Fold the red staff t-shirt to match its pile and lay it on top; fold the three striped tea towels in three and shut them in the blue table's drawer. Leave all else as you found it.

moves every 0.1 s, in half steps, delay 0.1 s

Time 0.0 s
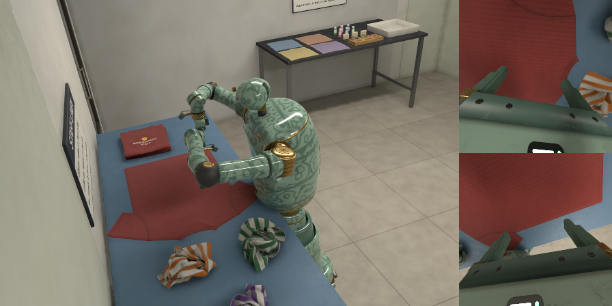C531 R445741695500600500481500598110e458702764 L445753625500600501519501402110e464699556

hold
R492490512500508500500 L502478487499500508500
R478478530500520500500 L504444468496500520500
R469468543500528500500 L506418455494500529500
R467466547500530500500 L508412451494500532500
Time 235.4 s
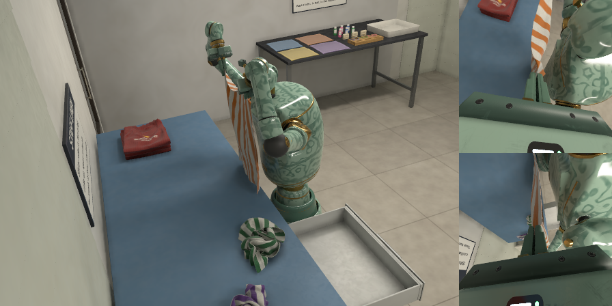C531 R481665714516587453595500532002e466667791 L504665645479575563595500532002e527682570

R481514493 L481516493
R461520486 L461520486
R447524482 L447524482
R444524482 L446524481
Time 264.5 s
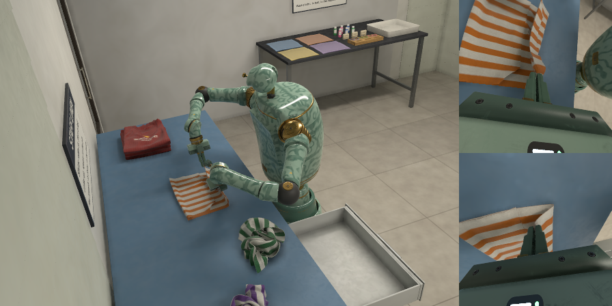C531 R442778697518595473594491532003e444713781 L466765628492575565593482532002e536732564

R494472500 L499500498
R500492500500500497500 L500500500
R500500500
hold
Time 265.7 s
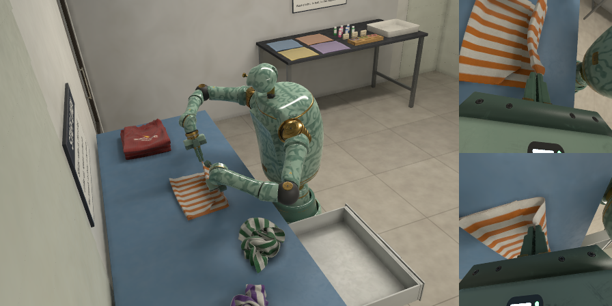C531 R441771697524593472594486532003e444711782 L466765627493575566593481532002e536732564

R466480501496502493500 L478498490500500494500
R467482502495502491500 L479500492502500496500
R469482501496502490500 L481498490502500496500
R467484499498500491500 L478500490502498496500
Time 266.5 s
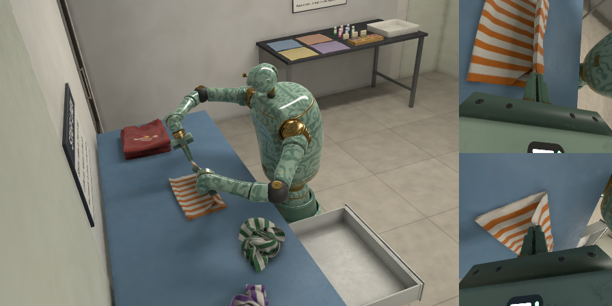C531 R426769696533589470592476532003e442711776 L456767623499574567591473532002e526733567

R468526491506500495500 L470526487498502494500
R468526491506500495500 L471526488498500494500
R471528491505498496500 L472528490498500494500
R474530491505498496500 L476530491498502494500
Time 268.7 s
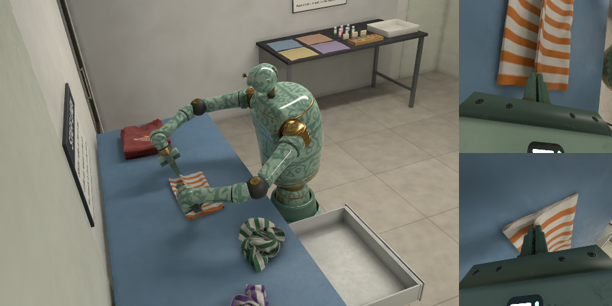C531 R408786689538590477590470531003e438719751 L438785616506579561590469531002e506734580

R489504496 L483508493494502505500
L495502497497500503500
hold
hold
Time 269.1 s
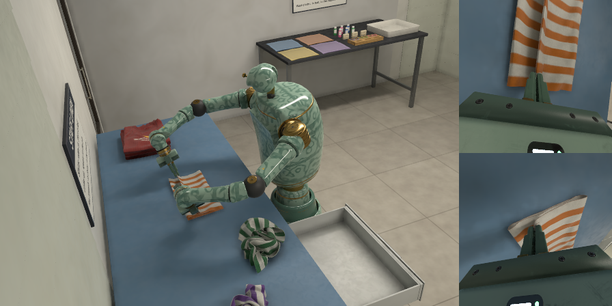C531 R407787689536590476591472532003e438720750 L436786615505581558591472531002e505734581

hold
hold
R497500497499500508515 L496500498495500507515
R490500495498500515532 L492500497491502514533
R489500494496500520500 L490500498489502518500
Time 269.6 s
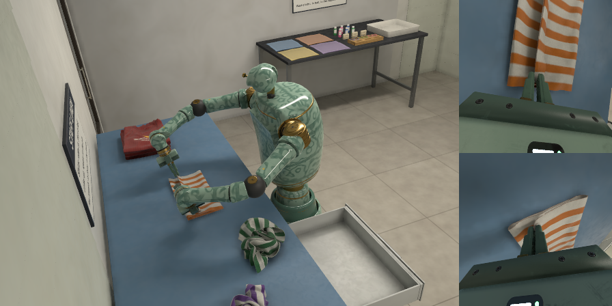C531 R407787689534591476591474532014e438720751 L435787615503582557591474532017e505734581

R490500495496500520517 L489500496489500518517
R490502495496500520500 L489500496490500516500
R489502494495500518518 L489500496490502516518
R489502494495500518500 L489500496489502518500
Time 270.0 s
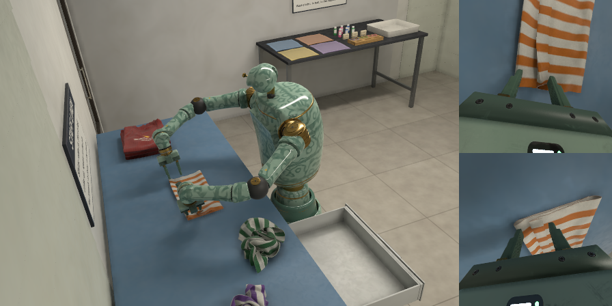C531 R404787687521594474594488532052e438719755 L433787614493586551594488533052e508735579

R488500495496500520500 L486500496488500516500
R476498491498502515500 L475500493488500511500
R464498486501500510500 L463500488488500505500
R456500483504500507500 L456500486490500504500
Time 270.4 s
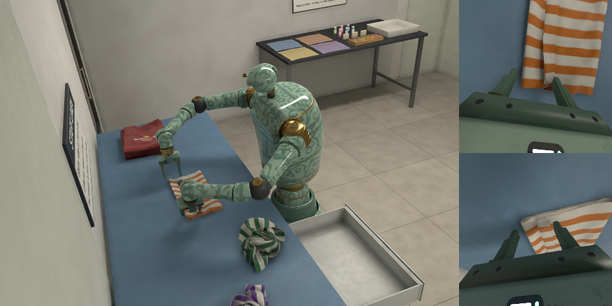C531 R400787686508595471595502532070e438719755 L428787613484589543595501532070e507734579

R456498483504500507500 L454500484490500504500
R459496483502500509500 L456498486487500503500
R460492485501500507500 L458492489487500503500
R475470493500502506500 L476470491493498504500
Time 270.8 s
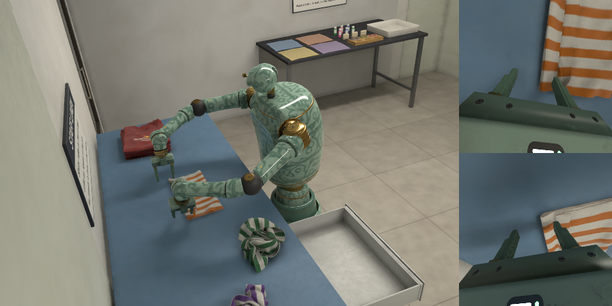C531 R390787682503596473594506532070e438719745 L418787610483592536595506532070e499731586

R494444502500502506500 L496444495
R505428509 L509428498498500504500
R509428511 L514430501
R526440517497500497500 L529442506502500499500
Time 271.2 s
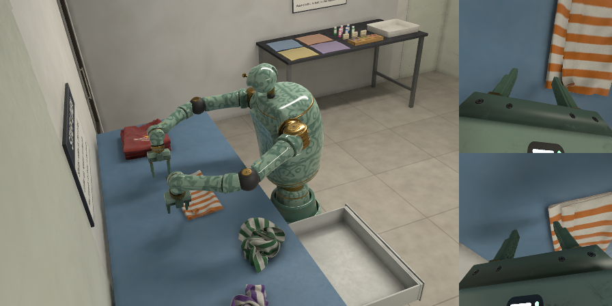C531 R389776682500596473594509532070e438712749 L417776609480592533594509532070e500725583

R548452527495500494500e502466570 L550452512502500496500
R560458532493498492500e506470574 L564456516500500494500
R563458533494498490500 L567456516502500493500
R562458531494500490500 L565458517505500493500
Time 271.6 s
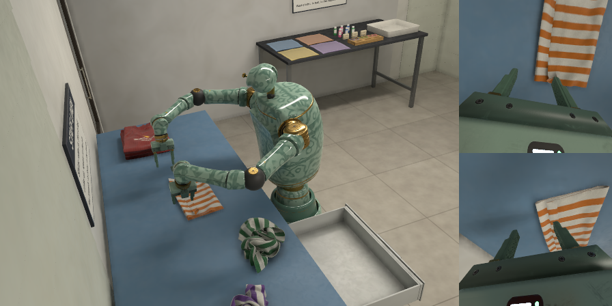C531 R397767687503595470595507532070e438707760 L426767611482593533594507532070e506722577

R562460531494500490500 L565460517505500493500
R562458531494500490500 L565458517502500493500
R558460529495500491500 L561460515502500493500e528490481
R538474520498498494500 L538474510
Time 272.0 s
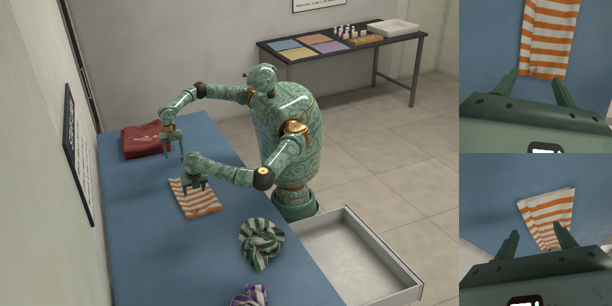C531 R409758693509594466595502532070e442703773 L439758614486593535594502533070e514719571

L515492502
hold
hold
hold
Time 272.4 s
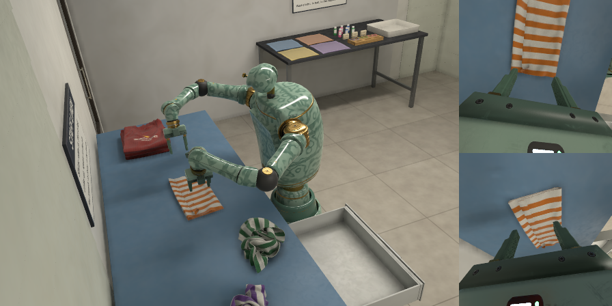C531 R414755696512593465595500532070e443702777 L444755615488593536594500533070e517718569

L501498502
hold
hold
hold
R499498517 L501530502499502498477
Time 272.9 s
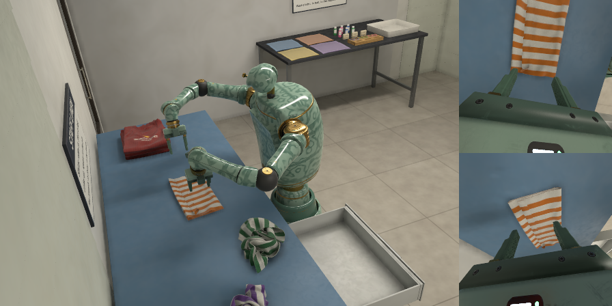C531 R414755696512593465595500532070e443702777 L444755615488593536595500533070e517718569

R498498531 L503564503497502500460
R496500538 L504578505497500500467
R496500538499500498500 L505576503497500500470
R498498537 L505576503496500498500
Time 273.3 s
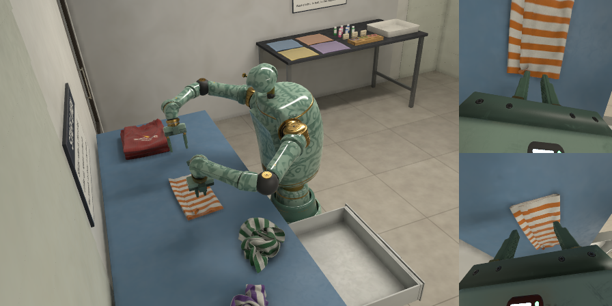C531 R413755702512593465595500532070e444702781 L445768616489593534595500532009e517723569

R498498537 L504576505
R496498532 L503562503
R498500528 L500546500
R500500524 L499536498498500501500
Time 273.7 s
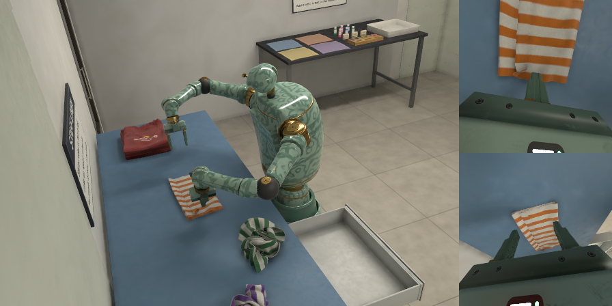C531 R412755709512593464595500532070e447703787 L445782616489594533595500532000e518730571

R498500525 L494532500
R497498524 L483520496501500502500
R497498524 L468508491
R497498524 L461500489503500500500
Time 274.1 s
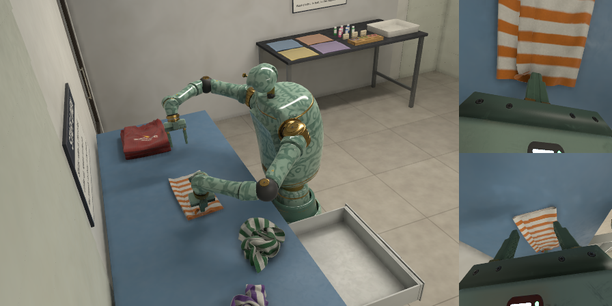C531 R412755714512593464595500532070e449703790 L442788615489594533595500532000e517733572

R497500524 L461498489503500500500
R497500524 L461498489503500503500
R498498525 L464500492503500503500
R497498530 L469500514504500502500
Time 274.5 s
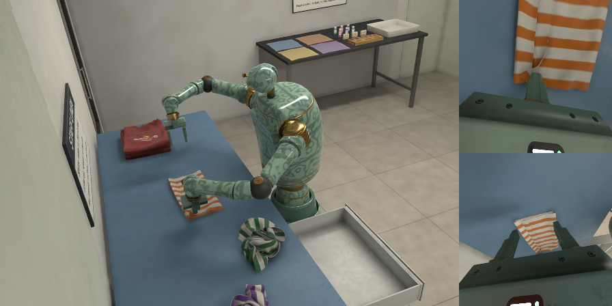C531 R411755720512593464595500532070e451703794 L433788613488593535595500532000e509733577

R495498534 L475500535505500503500
R495500537 L478500548505500503500
R496500535 L480500550505500503500
R497498530 L480500550507500502500
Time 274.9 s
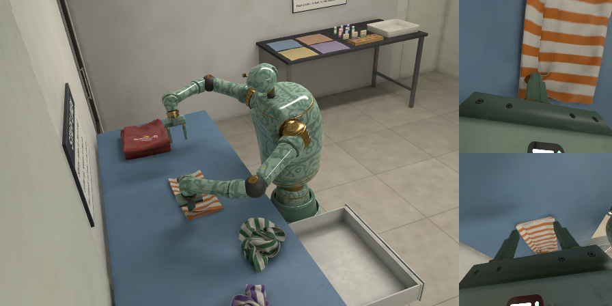C531 R410755726512593464595500532070e453704797 L428788620487591539595500532000e506734580

R495498525 L481500548505498503500
R494498524 L483500550504498502500
R496500522 L483500550504500502500
R497500524 L481500548504500502500
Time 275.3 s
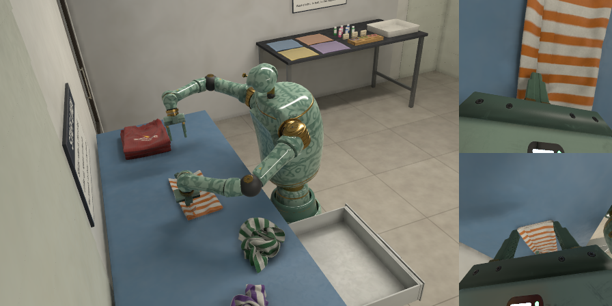C531 R409755731512593464595500532070e455704799 L424789631486590542595500532000e501736585

R497500524 L483500547505500503500
R496498522 L483498547505500503500
R496498522 L481498548504500502500
R494498524 L481498548504500502500
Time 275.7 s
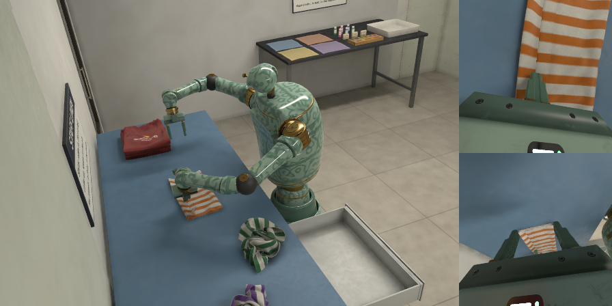C531 R408755737512593464595500532070e457704802 L420789642485588546595500532000e496737593

R494498524 L481498548504500502500
R496498520 L483498550504500502500
R498498515 L483498550504500505500
R496500514 L481498551
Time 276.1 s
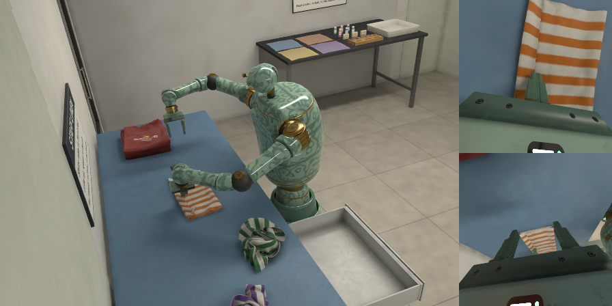C531 R406755741512593464595500532070e458705803 L416789651484586548595500532000e492738598

R496500514 L481498551503500503500
R496500514 L481498551503500503500e483510541
R496498514 L481500551503500503500
R496498514 L483500550503500503500
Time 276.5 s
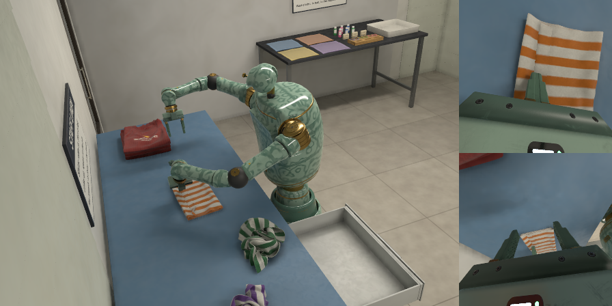C531 R405755744512593464595500532070e458705803 L412789662482585550595501532000e489739606

R498498515 L480498550502500506500
R498500515 L480498550
R496498514 L481498551503500503500
R496498514 L483498550503500503500
